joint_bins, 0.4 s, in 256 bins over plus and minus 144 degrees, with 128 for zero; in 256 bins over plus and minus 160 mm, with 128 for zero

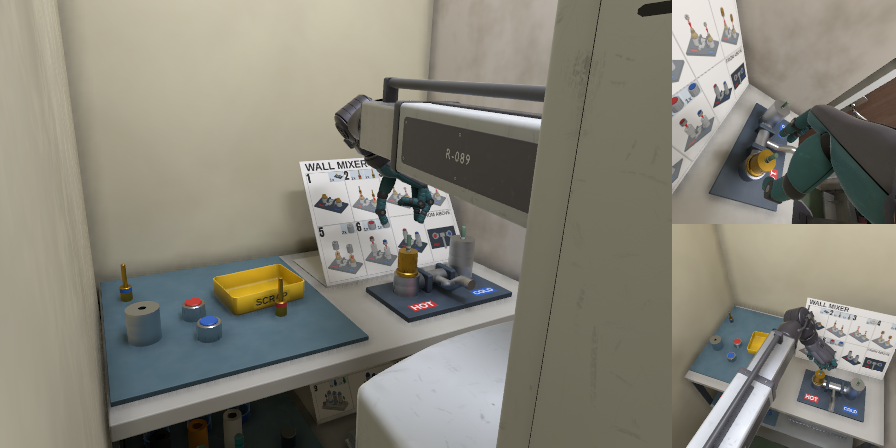R joints 4 92 120 -37 -93 91, 650 -153 179, 1 1 -100, -12 -99 -1, 63, tips 15 8 122, 24 86 123, 6 86 123, -9 32 78, -18 32 70. Torso joints 699. Base. Camera -147 353 433, 88 -39 -28, -40 -92 2

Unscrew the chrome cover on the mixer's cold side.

133 128 160 128 122 135 173 128 128 128 128 128 128 128 128 128 128 128 128 128 128 128 128 128 128 128
